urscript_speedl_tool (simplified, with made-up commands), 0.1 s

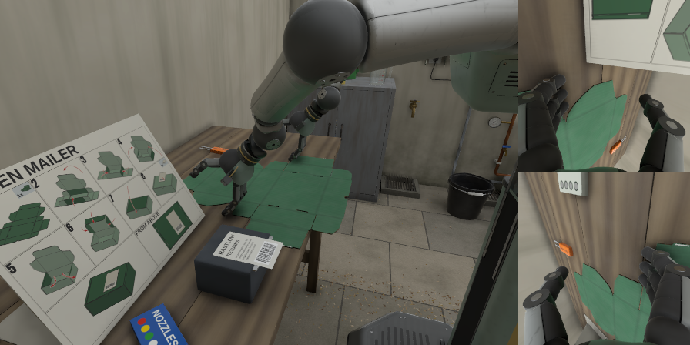R 78 403 1100, -64 74 22, 69 67 -25, 109, tips 0 -64 145, 23 63 146, 0 62 147, -23 63 146. L -126 403 745, -63 74 22, -70 -67 25, 110, tips 0 65 145, 23 -63 146, 0 -63 146, -23 -63 146. Base. Camera 460, -1 43 90, 100 1 0

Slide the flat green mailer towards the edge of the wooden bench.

right: speedl(in_tool([0.001, 0.068, -0.062, 0.00, 0.00, 0.00]), a=5)
right: rq_move(21)
right: set_thumb([0.000, 0.000, 0.000])
right: set_index([0.000, 0.010, -0.005])
right: set_middle([0.000, 0.000, 0.000])
right: set_ring([0.000, 0.000, 0.000])
left: speedl(in_tool([-0.005, -0.075, -0.062, 0.00, 0.00, 0.00]), a=5)
left: rq_move(21)
left: set_thumb([0.000, 0.000, 0.000])
left: set_index([0.000, 0.000, 0.000])
left: set_middle([0.000, 0.000, 0.000])
left: set_ring([0.000, 0.000, 0.000])
set_base([0.000, 0.000, 0.00])
